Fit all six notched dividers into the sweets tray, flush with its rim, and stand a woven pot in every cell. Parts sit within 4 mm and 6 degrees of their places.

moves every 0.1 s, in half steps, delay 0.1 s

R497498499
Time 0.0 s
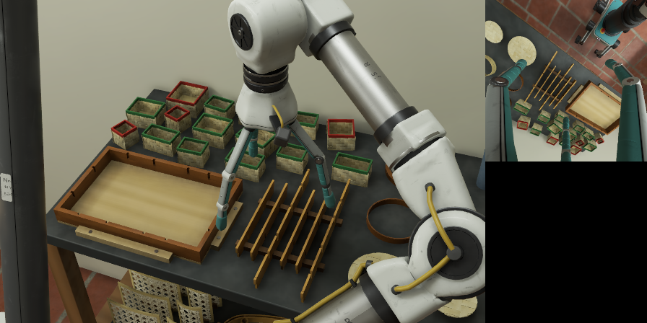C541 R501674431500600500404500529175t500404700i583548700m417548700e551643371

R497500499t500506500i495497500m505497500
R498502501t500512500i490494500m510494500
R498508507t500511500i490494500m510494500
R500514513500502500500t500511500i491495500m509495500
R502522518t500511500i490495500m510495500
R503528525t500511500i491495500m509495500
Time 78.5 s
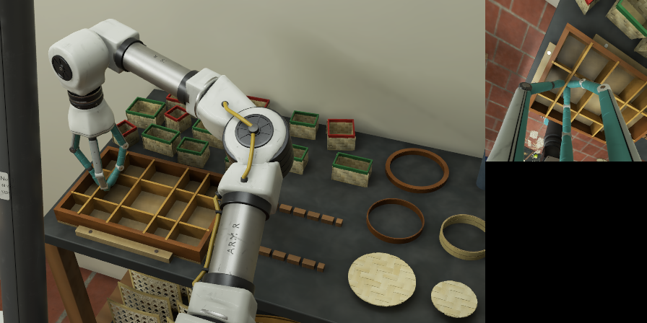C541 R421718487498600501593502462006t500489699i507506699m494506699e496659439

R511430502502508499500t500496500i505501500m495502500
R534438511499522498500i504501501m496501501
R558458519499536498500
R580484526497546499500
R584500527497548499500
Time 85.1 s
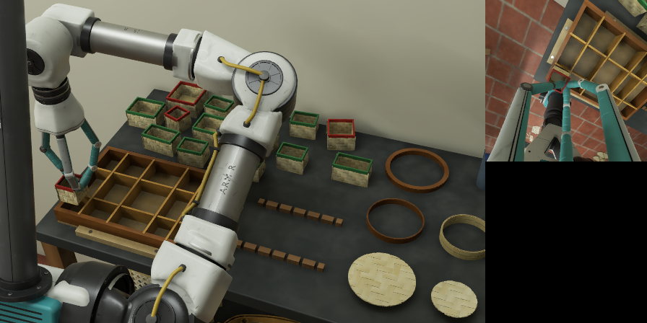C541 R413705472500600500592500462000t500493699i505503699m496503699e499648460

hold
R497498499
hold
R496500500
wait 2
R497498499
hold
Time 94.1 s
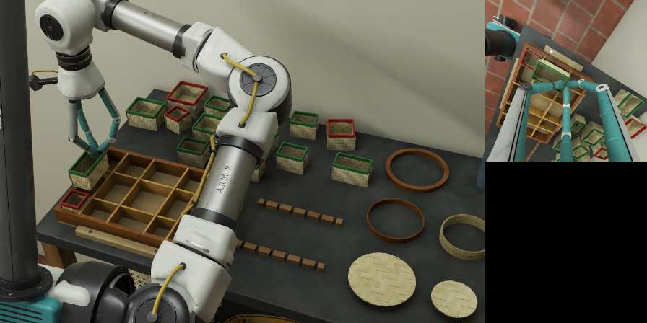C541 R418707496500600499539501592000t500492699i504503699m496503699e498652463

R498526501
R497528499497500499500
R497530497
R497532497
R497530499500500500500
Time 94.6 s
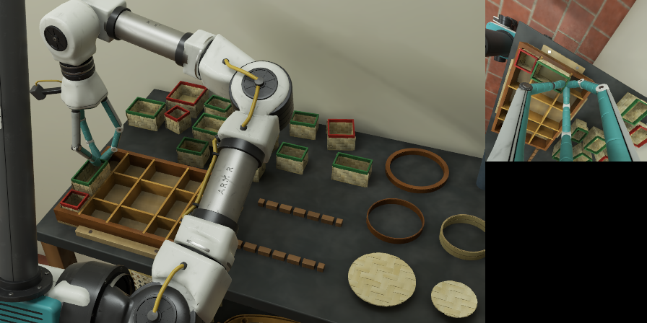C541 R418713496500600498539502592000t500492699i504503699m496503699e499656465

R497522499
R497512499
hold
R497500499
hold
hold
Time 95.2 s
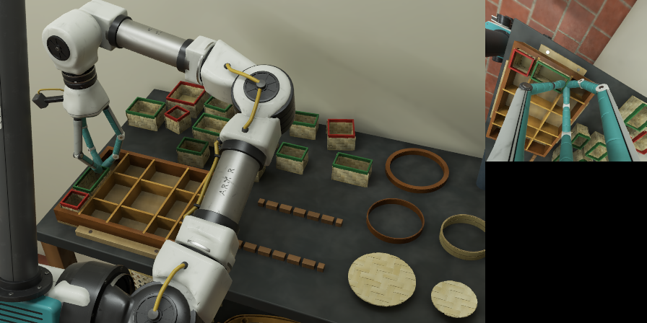C541 R418716496500600498539502592000t500492699i504503699m496503699e499658465

Rt500507498i492495497m508495497
R497500497t500501500i500500501m501500500
Rt500499500i501500500m499500500
R497496499t500499500i501501500m499501500
R497486499t500498499i502501499m498501499
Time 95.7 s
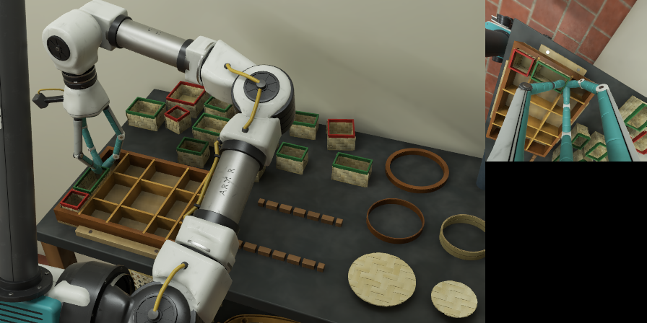C541 R418716496500600498539502592003t500490699i505504699m494504699e499658465

R498474501t500498500i503501500m498501500
R506460504t500497500i503501500m497501500
R518454515502502499500t500498500i504502500m496502500
R540464534504502499500t500499500i504502500e520488484
R560480554504504499500m497501500
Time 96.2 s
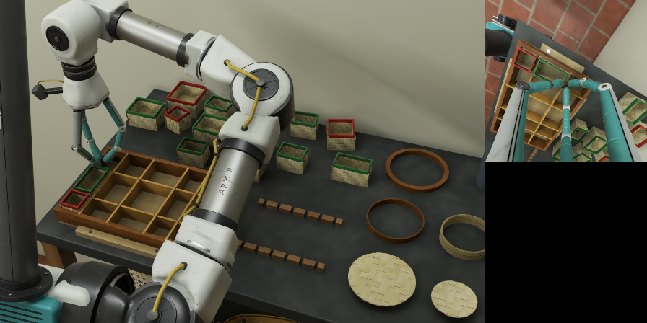C541 R420710498500600498539502592011t500487699i510506699m490507699e500655464

R583492574506506498500t500499501
R601498589508506497500m499500501
R609498594508506497500
R612498597508506497500
R612498597508508497500e526512490
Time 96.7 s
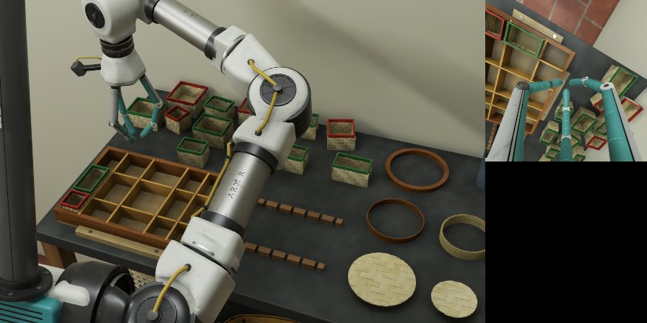C541 R440708516501600502543498590015t500486700i512507699m488507700e508658461

R612498597509508497500e519508493
R610496596509508497500
R607498593509506497500
R594506583507506495500
R576514568507504495500
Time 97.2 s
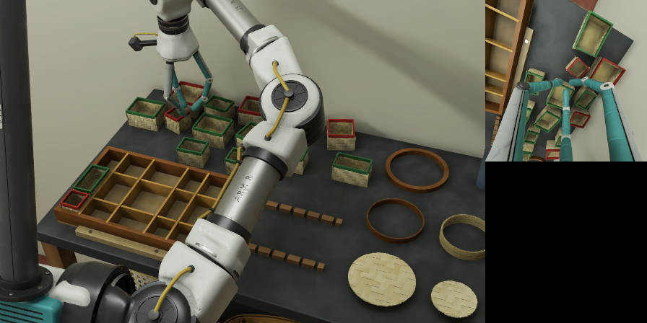C541 R464709537502600507548493588015t500486700i512507699m488507700e510659460

R551518545505504496500
R529520526
R512514510
hold
hold
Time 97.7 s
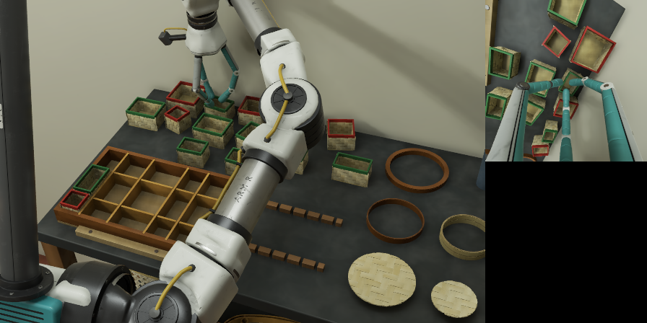C541 R474713545504599509549490586015t500486700i512507699m488507700e510662461

hold
R496510500
R496520500t500504500i499499501m503498500
R497528497t500506500i497498501m505497500
R497524497t500506500m505497500
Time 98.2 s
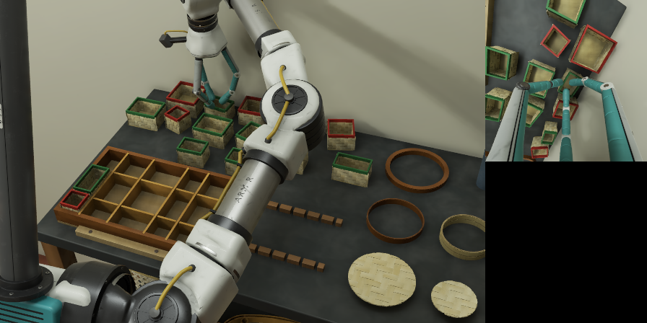C541 R474715546504599510549490586012t500488700i511507700m490506700e511663461

R499514496t500506500i495497500m505497500
Rt500501500i495497500m500499500
Rt500500499i495496499
R497500499t500505498m504496498
Rt500511496i491494495m511493495
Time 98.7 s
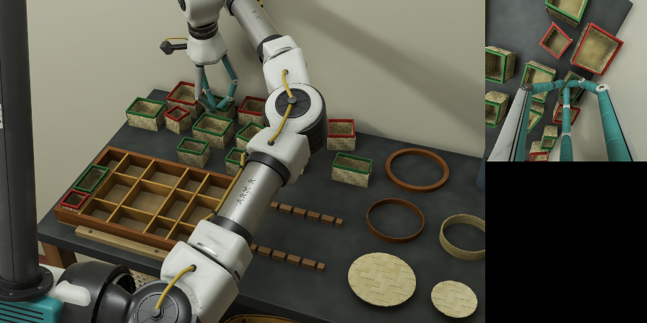C541 R474718545504599510549490586003t500491700i505504700m493505700e512664461

Rt500516495i485491493m517490493
Rt500517494i484489492m518488492
Ri484489492
hold
hold
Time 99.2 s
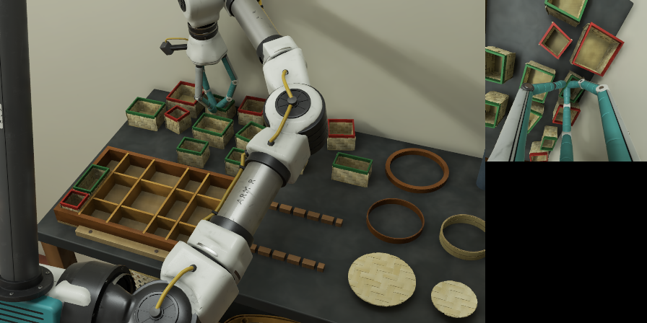C541 R474718545504599509549490586000t500494699i504505699m496505699e512664461

R497484499
R497466499
R497438497
R492420495500504500500
R477422485500514500500
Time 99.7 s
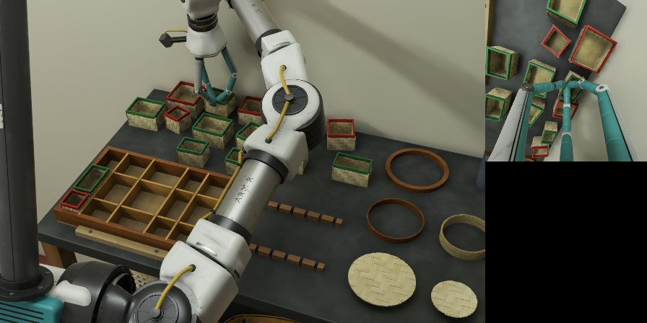C541 R474710545504599510550490586000t500494699i504505699m496505699e510661461

R457436469500528500500
R428462450500550500500
R401482432502568499500e478472499
R380494418500584500500e470472505
R370496412500592500500e460472508
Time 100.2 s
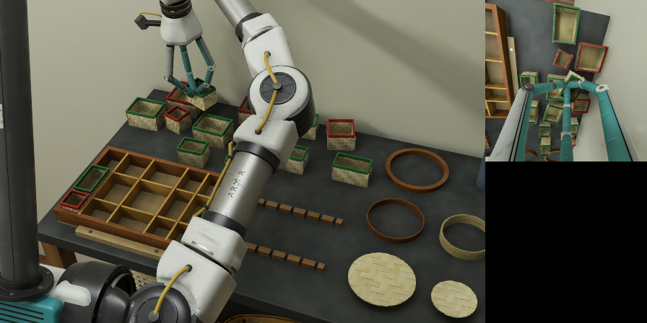C541 R458702535508599508578489561000t500494699i504505699m496505699e505653460

R366498408498596501500e453474511
R366498407500598500500
R367498406500598500500
R373498410500594500500
R389504424499582503500
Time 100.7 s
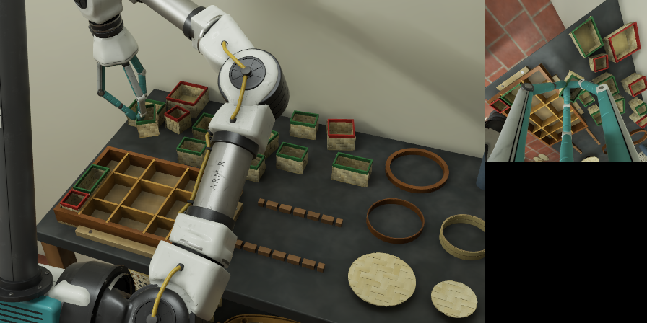C541 R430702515511599501599489495000t500494699i504505699m496505699e492646462

R409510438499568503500
R439516456499546503500
R465520474500528500500
R483516489
hold
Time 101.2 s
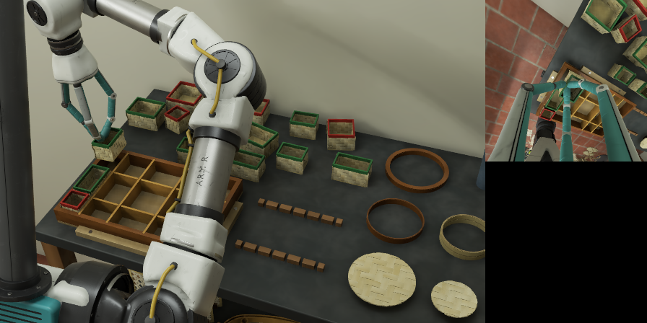C541 R417705506511599498592489462000t500494699i504505699m496505699e486645464

hold
hold
R499506498500500506500
R499514498502500510500
R502520499502500510500e530516500
R499522498502500506500
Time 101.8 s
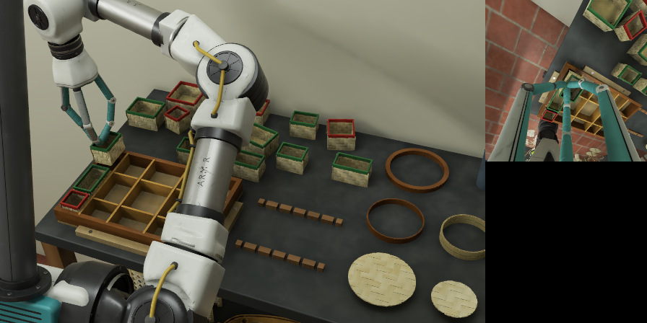C541 R417708506506600498592493462000t500494699i504505699m496505699e489647464

R497526499
R497530497
R497532499
R497530499
R497522499
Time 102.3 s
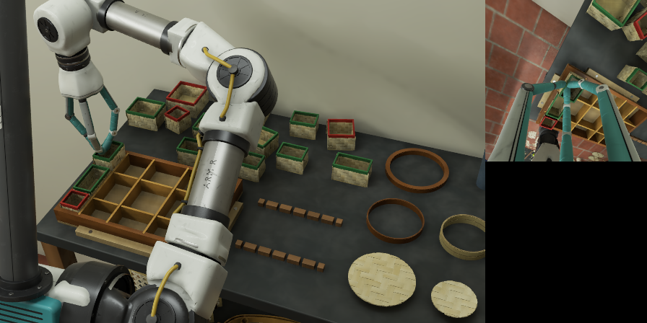C541 R417714506505600499592495462000t500494699i504505699m496505699e491650465

R497512499
hold
hold
R497500499
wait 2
Rt500511496i488491494m513491494
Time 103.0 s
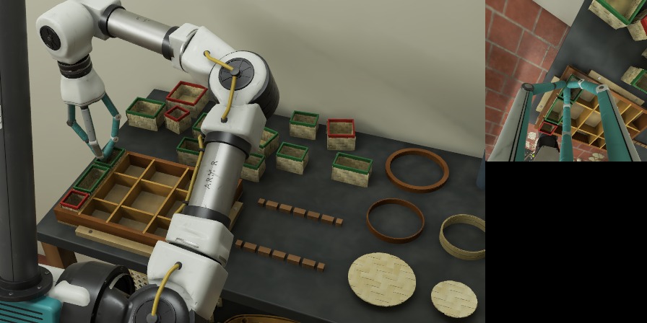C541 R417716506505600499592495462000t500494699i504505699m496505699e491650465

R497500499t500504498i496497498m504497498
Rt500499500i501500500m499500500
R497496499t500499500i501500500m499500500
R497486499t500498500i501500500m499500500
R498474501t500497500i502500500m498500500
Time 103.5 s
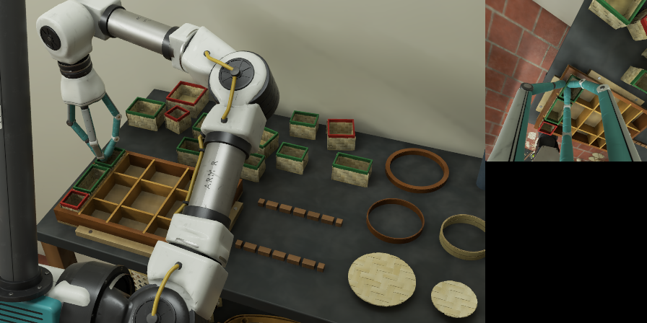C541 R417716506505600498592495462004t500491700i506506700m494506700e491650465

R501460508t500495500i505502500m495502500
R504456522t500495500i505502500m494502500
R509466548501500502500t500497500i504501500m496501500
R515482575
R522494605501498504500
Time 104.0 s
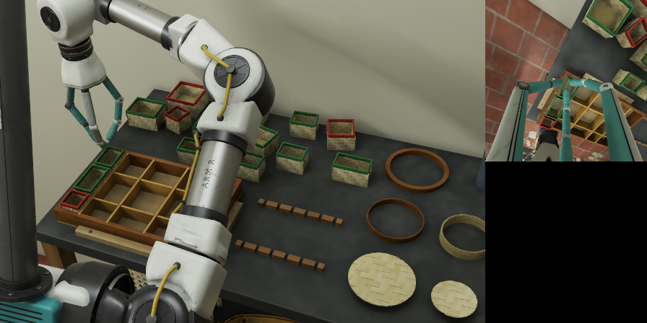C541 R418709513504600499592496462015t500486699i512508700m488508700e489649465

R527498626501498504500e457526527
R529498636503498503500
R530500634503498503500
R526506616503498503500
R523514596
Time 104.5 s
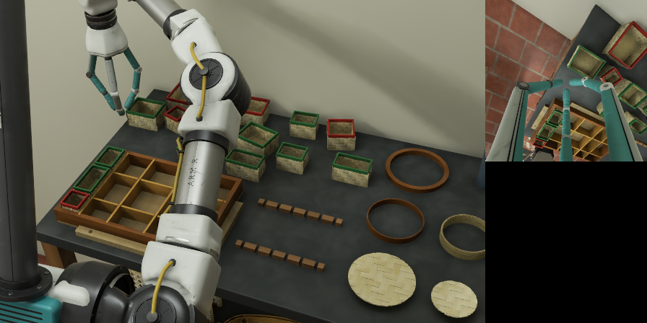C541 R425709541501600499593499463015t500486699i512507700m488508700e477655472

R513518565
R507518538504500500500
R501514515
hold
hold
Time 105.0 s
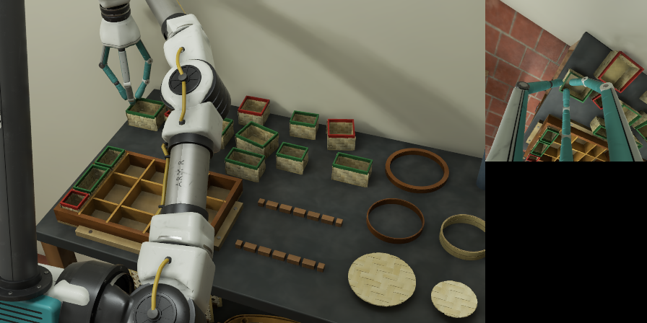C541 R427713550500600500593500463015t500486699i512507700m488508700e471660474

hold
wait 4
R499498496
hold
hold
hold
